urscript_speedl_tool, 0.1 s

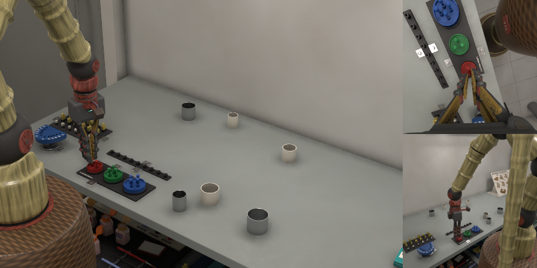R -312 1010 1624, -1 100 -1, -82 -1 -58, 8. Base. Camera 1063, 0 50 86, 100 0 0

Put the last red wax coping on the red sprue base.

speedl(in_tool([0.000, 0.000, 0.000, 0.00, 0.00, 0.00]), a=5)
rq_move(232)
set_base([0.000, 0.000, 0.00])
